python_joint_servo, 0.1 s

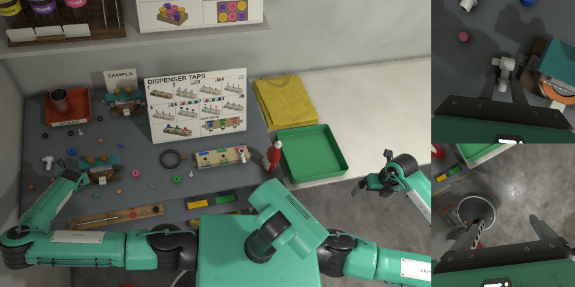R joints 53 111 -37 134 -69 94 -151, 308 -463 341, 0 0 -100, 0 -100 0, 110. L joints 64 93 -98 99 -111 40 45, 437 665 20, 31 15 -94, 46 -89 1, 33. Torso joints 726. Base. Camera -196 209 1453, 52 -8 -85, 0 -100 10
right.servo_j([0.925, 1.932, -0.648, 2.332, -1.203, 1.639, -2.628])
right.gripper.move(0.110)
left.servo_j([1.119, 1.628, -1.717, 1.726, -1.932, 0.700, 0.792])
left.gripper.move(0.033)
torso.move(0.726)
base.move(0.000, 0.000, 0.000)

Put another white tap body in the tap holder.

left.servo_j([1.119, 1.628, -1.717, 1.725, -1.930, 0.701, 0.789])
left.gripper.move(0.019)
